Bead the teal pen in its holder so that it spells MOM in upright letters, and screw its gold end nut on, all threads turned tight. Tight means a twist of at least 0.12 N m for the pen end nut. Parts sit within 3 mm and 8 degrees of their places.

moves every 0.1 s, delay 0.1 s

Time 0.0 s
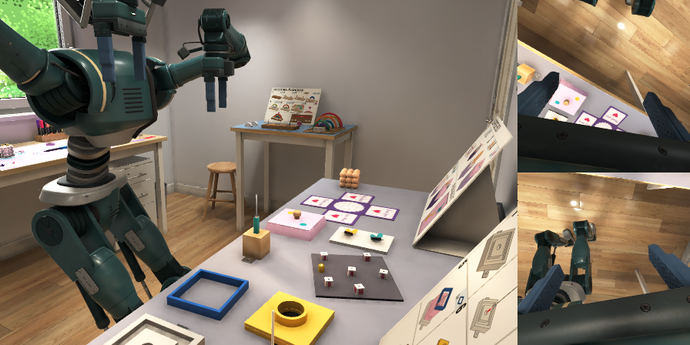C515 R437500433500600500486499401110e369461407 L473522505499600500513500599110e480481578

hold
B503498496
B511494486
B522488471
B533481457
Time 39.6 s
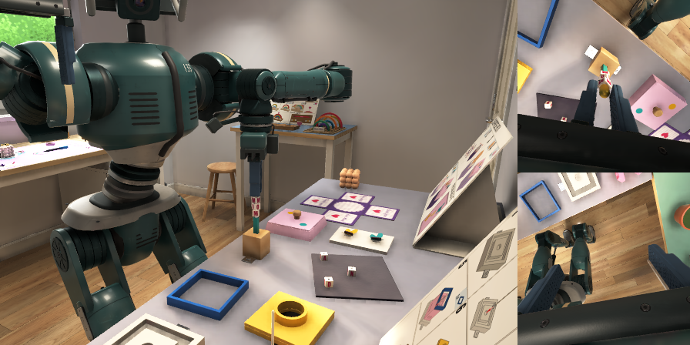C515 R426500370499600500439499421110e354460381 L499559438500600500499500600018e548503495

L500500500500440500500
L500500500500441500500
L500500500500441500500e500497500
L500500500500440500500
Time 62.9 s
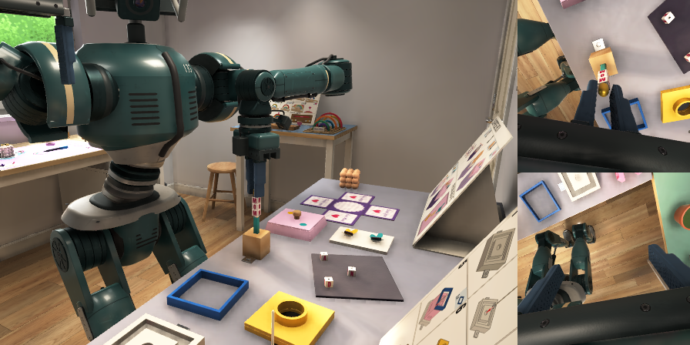C515 R426500370499600500439499421110e354460381 L499559438500600500551500414013e547499495

L500500500500525500500
L500500500500547500500
L500500500500557500500e500501500
L500500500500559500500
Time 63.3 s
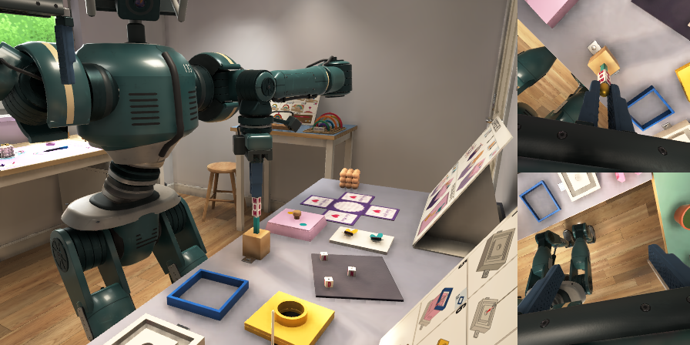C515 R426500370499600500439499421110e354460381 L499559438500600500507500400012e548500495

L500500500500560500500
L500500500500560500500
L500500500500559500500e500502500
L500501500499559500500
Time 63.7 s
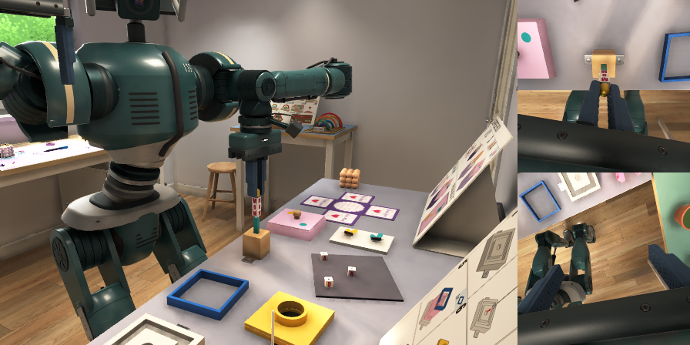C515 R426500370499600500439499421110e354460381 L499559438500600501426500432012e548501495

L500501499499560500500
L500500499500560500500e500500500
L499500499500560500500
L499500500500560500500
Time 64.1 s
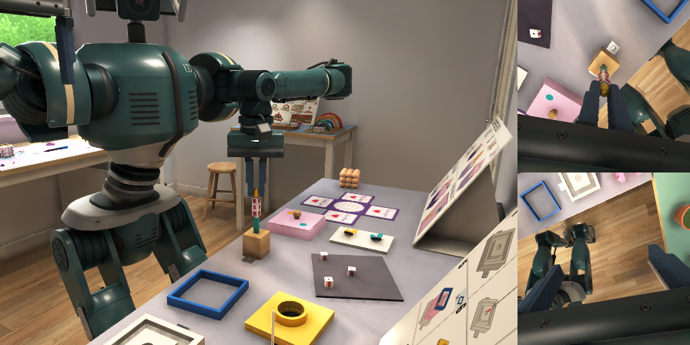C515 R426500370499600500439499421110e354460381 L499559438500600500401500515012e548502495

L500500500500560500500
L500500500500559500500
L500500500500559500500e499500499
L500500500500560500500
